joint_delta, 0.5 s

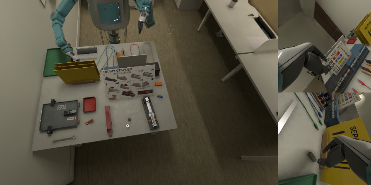R joints 34 53 -35 83 73 -46 -59, 550 -370 921, 36 -21 -91, 51 86 0, 14, tips 15 26 125, 15 68 126, 7 43 74. L joints 39 26 2 132 42 -98 9, 483 235 1202, 40 -14 -91, -85 31 -42, 10, tips 15 -29 124, 15 -64 125, 6 -43 74. Torso joints 389. Base. Camera 1372 62 1966, -41 10 -91, 14 99 5

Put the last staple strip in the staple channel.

R495488496482498513486500t500500500i500500500m500500500 Lt500500500i500500500m500500500 B500500500
